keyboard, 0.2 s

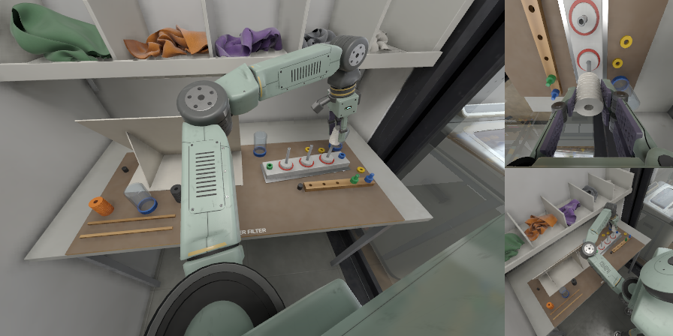R 297 342 484, 30 95 3, -9 0 100, 36. Base. Head -24 47. Camera 1307, 0 73 68, 100 0 0

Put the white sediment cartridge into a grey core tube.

> a1 f15 x5
